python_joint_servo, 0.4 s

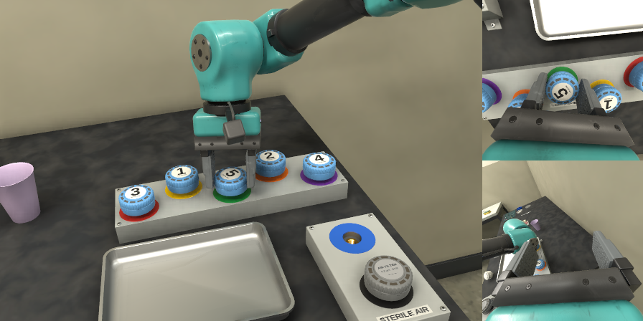R joints 0 7 142 7 -52 161, 522 -341 307, 99 -5 -15, -6 -99 -8, 94. L joints -31 72 61 -31 70 -40, 720 -103 60, -1 26 -97, 100 4 0, 51. Camera 624 459 442, 12 -84 -53, -99 -10 -6
right.servo_j([0.004, 0.118, 2.475, 0.123, -0.902, 2.805])
right.gripper.move(0.094)
left.servo_j([-0.540, 1.261, 1.061, -0.544, 1.226, -0.696])
left.gripper.move(0.051)

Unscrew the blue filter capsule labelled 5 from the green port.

right.servo_j([0.005, 0.118, 2.476, 0.122, -0.902, 2.806])
left.servo_j([-0.503, 1.330, 0.837, -0.315, 1.419, 0.073])
left.gripper.move(0.041)
